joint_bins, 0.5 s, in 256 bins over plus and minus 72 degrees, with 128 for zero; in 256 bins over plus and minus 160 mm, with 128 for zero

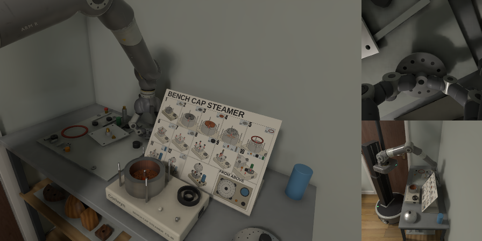R joints -11 61 21 79 -40 52 36, 648 265 839, 0 0 -100, 99 -15 0, 14, tips 0 -20 157, 30 103 173, 0 17 159, -30 97 175. Torso joints 832. Base. Camera 282 -511 1342, 51 73 -45, 84 -54 7

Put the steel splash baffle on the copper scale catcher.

128 122 129 132 129 130 128 0 128 128 128 128 123 130 128 128 127 128 127 128 128 128 128 128
